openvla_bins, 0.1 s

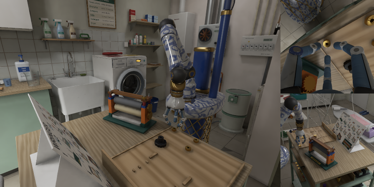R 181 153 789, 0 95 31, -35 29 -89, 36, tips 0 -26 146, 23 13 146, -22 14 146. Base. Camera 444, 1 -95 -30

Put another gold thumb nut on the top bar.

128 131 129 128 128 128 66 128 128 128 128 128 128 128 128 128 128 128 128
